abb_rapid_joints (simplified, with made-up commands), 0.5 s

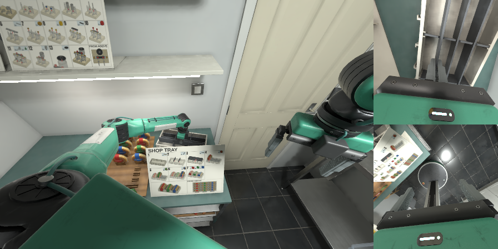R joints 108 41 -81 126 -66 98 -92, 403 -132 525, 0 0 -100, 0 -100 0, 110. L joints 57 40 -77 73 65 -79 -41, 643 334 82, -4 10 -99, 97 26 -1, 3. Torso joints 871. Base. Head 26 43. Camera 131 37 807, 65 32 -68, 44 -90 0
T_ROB_R: MoveAbsJ [108.4,40.9,-81.0,126.3,-66.2,98.2,-91.7], v10, fine, tool0;
T_ROB_R: g_MoveTo 110.0;
T_ROB_L: MoveAbsJ [56.8,40.0,-77.2,72.9,64.7,-78.7,-41.0], v10, fine, tool0;
T_ROB_L: g_MoveTo 3.0;
Set_torso [871.2];
Set_base [0.0,0.0,0.0];
Set_head [26.1,43.0];

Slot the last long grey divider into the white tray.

T_ROB_L: MoveAbsJ [56.0,39.2,-77.3,71.6,64.2,-77.6,-41.4], v30, fine, tool0;
T_ROB_L: g_MoveTo 0.0;
Set_base [0.1,-0.1,0.0];
Set_head [26.0,42.9];
